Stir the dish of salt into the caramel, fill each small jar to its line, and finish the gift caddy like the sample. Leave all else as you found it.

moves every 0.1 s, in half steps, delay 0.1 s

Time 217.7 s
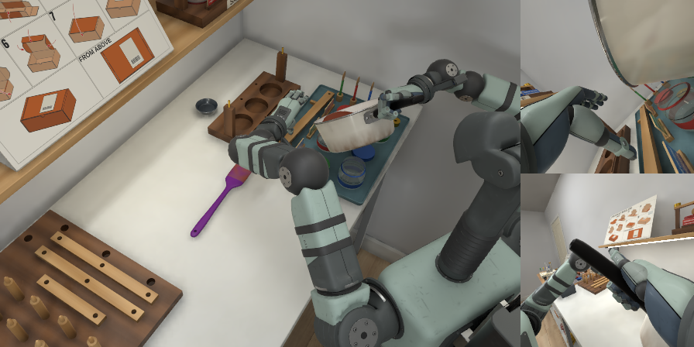C549 R575671435472539412406469517000t550584565i518531562m504529558r491527553e679679450 L535714490533571563467571438080t513510603i518411604m503411605r489410602e528665396

hold
hold
hold
R500494496509500500500
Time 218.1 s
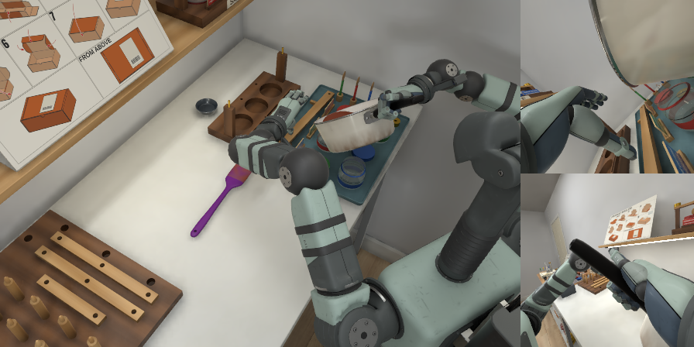C549 R575671435472539412406469517000t550584565i518531562m504529557r491527553e679679450 L535714490533571563467571438080t513510603i518411604m503411605r489410602e528665396

hold
hold
R499496498508500502500
hold
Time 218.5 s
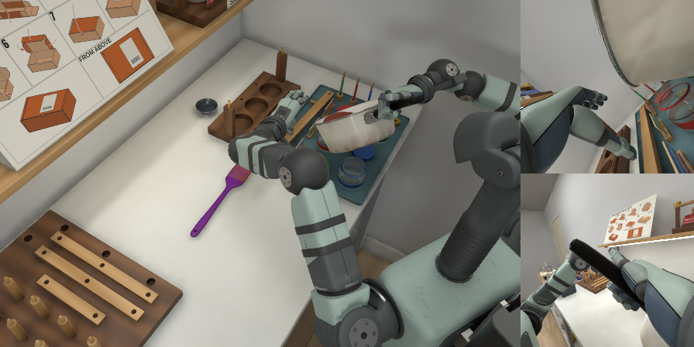C549 R575671435472539412406470517000t550584565i518531562m504529557r491527553e679679450 L535714490533571563467571438080t513510603i518411604m503410605r489410602e528665396

hold
hold
R500494496509500500500
R500492496
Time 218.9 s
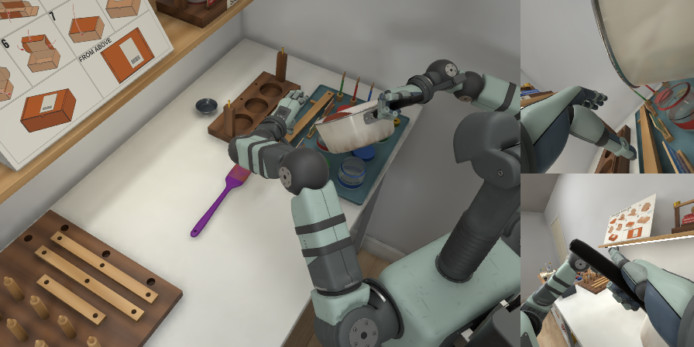C549 R575671436472538412406470517000t550584565i518531562m504529557r491527553e679679450 L535714490533571563467571438080t513510603i518411604m503410605r489410602e528665396

R499492498
R499492498508502502500
hold
hold
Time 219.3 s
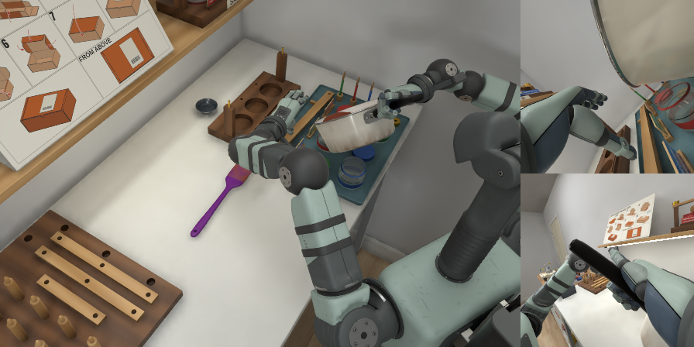C549 R575670436472537412406471518000t551584565i518531562m504529557r491527553e679679450 L535714490533571563467571438080t513510603i518411604m503410605r489410602e528665396

R498494496509500500500
hold
hold
R501496497
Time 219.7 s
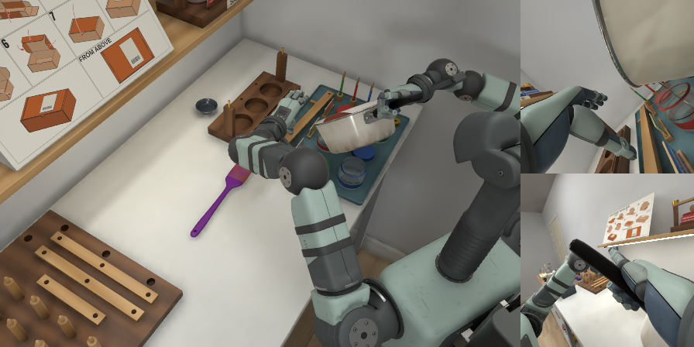C549 R575670436472537412406472518000t551584565i518531562m504529557r491527553e679679450 L535714490533571563467571438080t513510603i518411604m503411605r489410602e528665396

hold
hold
hold
R498494496
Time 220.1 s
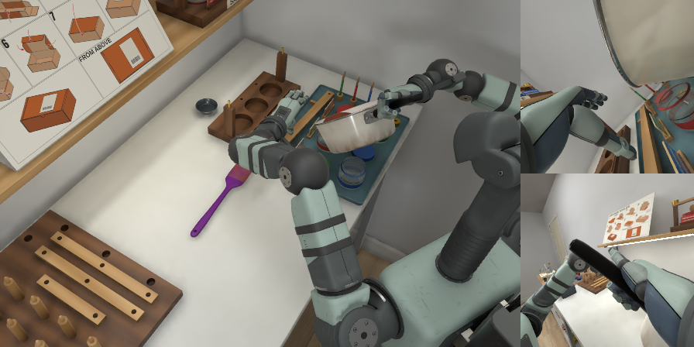C549 R575670436472537412406472518000t551584565i518531562m504529557r491527553e679679450 L535714490533571563467571438080t513510603i518411604m503411605r489410602e528665396

R498492496
hold
R499492498507500501500
hold
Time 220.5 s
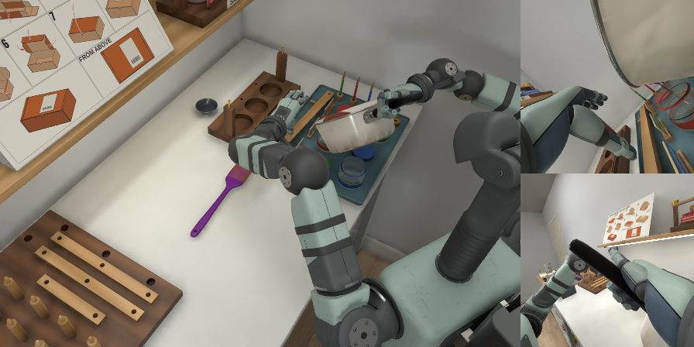C549 R575670436472537412406472518000t551584565i518531562m504529557r490527553e678679450 L535714490533571563467571438080t513510603i518411604m503411605r489410602e528665396

R497494499
R496494497
hold
R498492496507500501500
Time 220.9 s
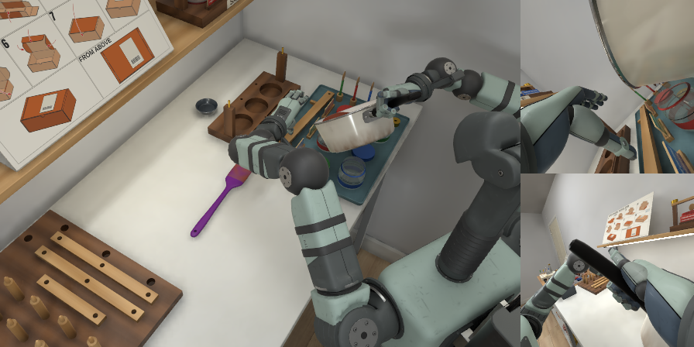C549 R574670436472536411406472519000t551584565i518531562m504529557r490527553e678679451 L535714490533571563467571438080t513510603i518411604m503411605r489410602e528665396

R499492498
hold
R499494498
hold
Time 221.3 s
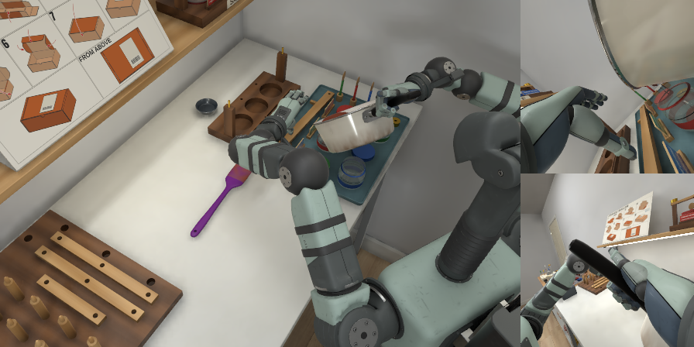C549 R574670437472536411406473519000t551584565i518531562m504529557r490527553e678679451 L535714490533571563467571438080t513510603i518411604m503411605r489410602e528665396

hold
hold
hold
hold
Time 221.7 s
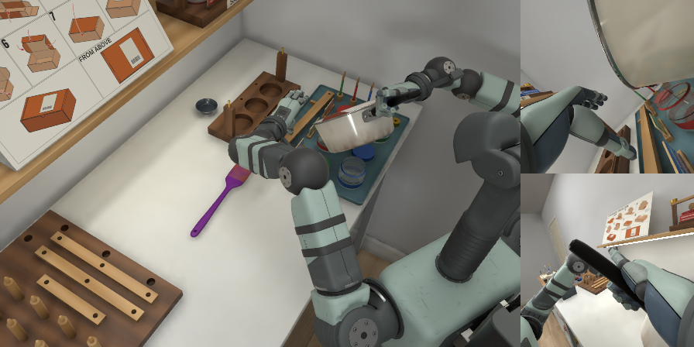C549 R574669437472536411406473519000t551584565i518531562m504529557r490527553e677679451 L535714490533571563467571438080t513510603i518411604m503410605r489410602e528665396

hold
hold
R501494497507500501500
R499492498
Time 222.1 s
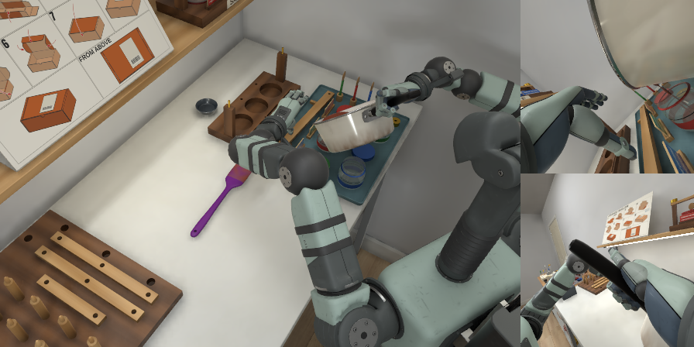C549 R574669437472535411406473519000t551584565i518531562m504529557r490527553e677679451 L535714490533571563467571438080t513510603i518411604m503411605r489410602e528665396

hold
hold
R500494496509500500500
hold
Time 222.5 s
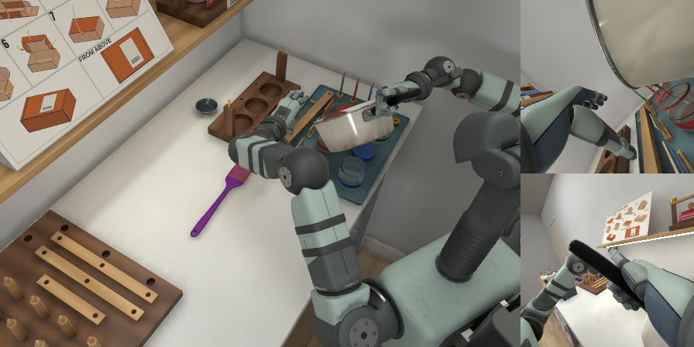C549 R574669437472535410405473519000t551584566i518531562m504529557r490527553e677679451 L535714490533571563467571438080t513510603i518411604m503411605r489410602e528665396

R499494498507500501500
R499494498
R499492498
hold
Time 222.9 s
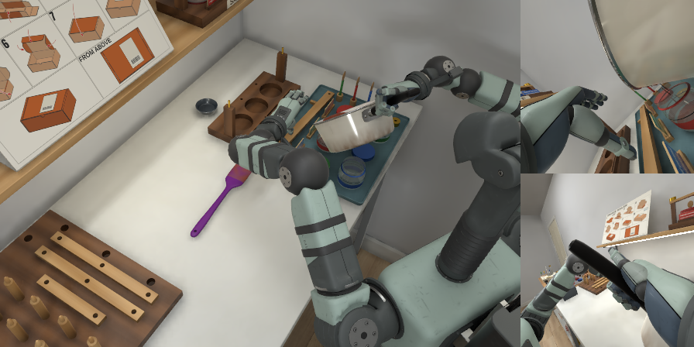C549 R574669437472534410405474519000t551584566i518531562m504529557r490527553e677679451 L535714490533571563467571438080t513510603i518411604m503411605r489410602e528665396

R498492496507500501500
R499494498
hold
hold
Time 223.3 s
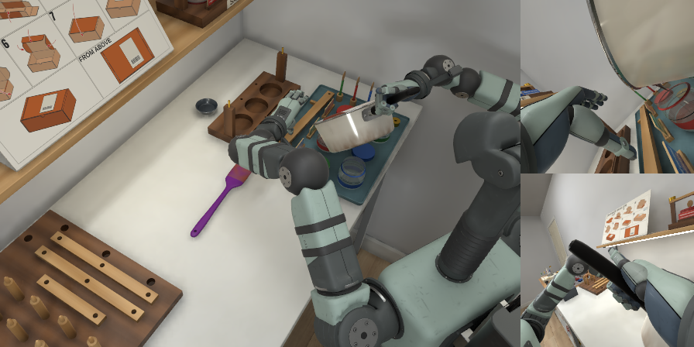C549 R574668437473533410405475519000t551584566i518531562m504529557r490528552e677679451 L535714490533571563467571438080t513510603i518411604m503410605r489410602e528665396

hold
hold
hold
hold
